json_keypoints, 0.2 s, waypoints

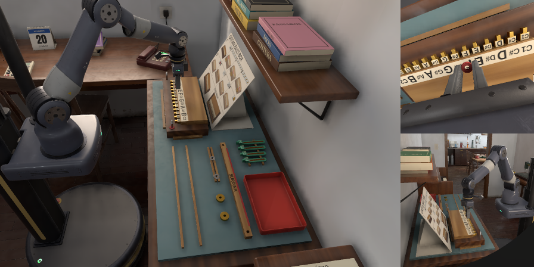R 510 296 126, 0 -1 -100, -1 100 -1, 21. Base. Camera 444 -788 830, 12 72 -68, 99 -13 4
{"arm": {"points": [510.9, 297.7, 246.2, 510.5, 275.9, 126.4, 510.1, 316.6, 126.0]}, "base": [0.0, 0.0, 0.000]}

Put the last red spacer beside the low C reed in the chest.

{"arm": {"points": [484.2, 401.3, 246.2, 483.8, 390.6, 126.3, 483.7, 410.6, 126.2]}, "base": [0.1, 0.5, 0.000]}
